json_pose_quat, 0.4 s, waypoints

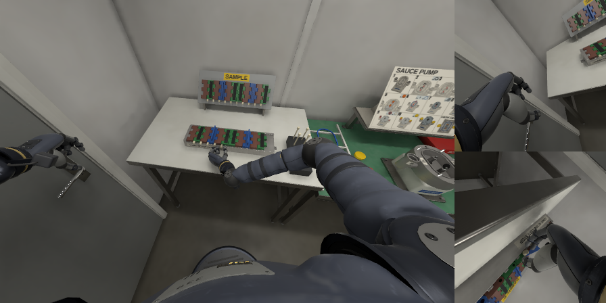R 616 -79 49, 92 -38 -11, 32 88 -34, 22, tips 14 28 125, 24 66 126, 6 65 126, -10 39 64, -21 39 58. L 479 375 286, 26 0 -97, -97 0 -26, 29, tips 15 -17 125, 15 -77 125, 6 -44 74, -10 -40 66, -22 -39 60. Base. Head -11 52. Camera 124 -14 664, 60 -12 -79, -19 -98 0
{"right": {"position": [0.616, -0.079, 0.049], "rotation": [0.621, 0.016, 0.745, -0.241], "gripper": 0.022, "thumb": [0.014, 0.028, 0.125], "index": [0.024, 0.066, 0.126], "middle": [0.006, 0.065, 0.126], "ring": [-0.010, 0.039, 0.064], "little": [-0.021, 0.039, 0.058]}, "left": {"position": [0.479, 0.375, 0.286], "rotation": [0.092, -0.700, 0.702, -0.093], "gripper": 0.029, "thumb": [0.015, -0.017, 0.125], "index": [0.015, -0.077, 0.125], "middle": [0.006, -0.044, 0.074], "ring": [-0.010, -0.040, 0.066], "little": [-0.022, -0.039, 0.060]}, "base": [0.000, 0.000, 0.000], "head": [-0.196, 0.908]}

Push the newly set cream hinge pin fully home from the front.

{"right": {"position": [0.607, -0.089, 0.060], "rotation": [0.622, 0.014, 0.746, -0.238], "gripper": 0.023, "thumb": [0.015, 0.028, 0.125], "middle": [0.006, 0.066, 0.126], "ring": [-0.010, 0.039, 0.065], "little": [-0.021, 0.039, 0.059]}, "left": {"position": [0.479, 0.375, 0.287], "rotation": [0.089, -0.699, 0.703, -0.092], "gripper": 0.028, "thumb": [0.015, -0.017, 0.124], "little": [-0.021, -0.040, 0.059]}}
